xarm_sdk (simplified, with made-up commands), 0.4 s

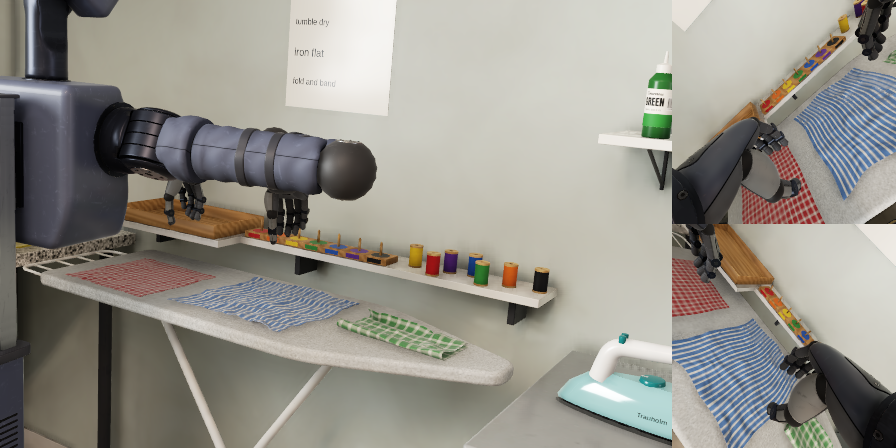R 411 -273 1062, 5 1 -100, 97 23 5, 53, tips 15 13 124, 21 81 126, 4 81 125, -12 82 121, -28 84 109. L 421 -29 1062, 5 -1 -100, -97 24 -5, 52, tips 15 -14 125, 21 -80 125, 4 -81 126, -13 -82 122, -28 -83 110. Base. Camera -1001 -1056 1403, 89 41 -19, 43 -90 7
right.set_servo_cartesian([410.6, -272.8, 1062.2, 177.1, 0.2, 103.6])
right.set_gripper_position(465)
right.move_thumb(14.9, 13.3, 124.5)
right.move_index(20.9, 80.8, 125.5)
right.move_middle(4.0, 80.9, 125.4)
right.move_ring(-12.3, 81.7, 121.4)
right.move_little(-27.8, 83.5, 109.4)
left.set_servo_cartesian([420.9, -29.2, 1062.5, -177.1, 0.0, -104.1])
left.set_gripper_position(462)
left.move_thumb(15.1, -13.5, 124.6)
left.move_index(21.0, -80.4, 125.5)
left.move_middle(3.9, -81.0, 125.5)
left.move_ring(-12.5, -81.7, 121.7)
left.move_little(-27.8, -83.3, 109.5)
base.move(0.0, 0.0, 0.0)

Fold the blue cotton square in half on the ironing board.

right.set_servo_cartesian([411.7, -271.8, 1061.9, 177.1, 0.2, 103.8])
right.set_gripper_position(464)
right.move_thumb(14.8, 13.0, 124.5)
right.move_index(20.9, 80.6, 125.5)
right.move_middle(4.0, 80.8, 125.3)
right.move_ring(-12.4, 81.5, 121.4)
right.move_little(-27.8, 84.1, 109.4)
left.set_servo_cartesian([421.1, -27.6, 1062.4, -177.0, -0.1, -104.1])
left.set_gripper_position(458)
left.move_thumb(15.0, -13.5, 124.6)
left.move_index(21.1, -81.0, 125.4)
left.move_middle(3.9, -81.5, 125.5)
left.move_ring(-12.6, -82.0, 121.6)
base.move(0.0, 0.0, -3.9)
